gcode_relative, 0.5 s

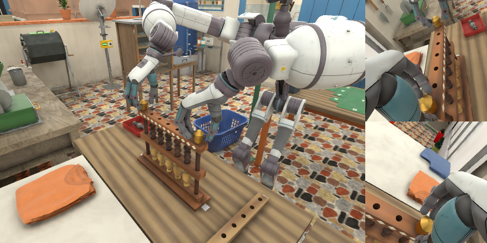R 787 -226 286, -1 -1 -100, 99 -14 0, 40, tips 21 28 153, 33 88 154, 9 89 154. L 819 72 285, -1 2 -100, -35 94 2, 41, tips 21 -27 154, 33 -88 154, 9 -89 155. Base. Camera 1247 396 623, -65 -59 -49, -67 74 0

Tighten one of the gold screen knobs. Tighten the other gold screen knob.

T1 G91 G1 X0.5 Y0.1 Z0.1 A0.0 B-0.2 C33.9 S40.6
T2 G91 G1 X0.2 Y0.6 Z0.3 A-0.1 B-0.1 C33.9 S40.5
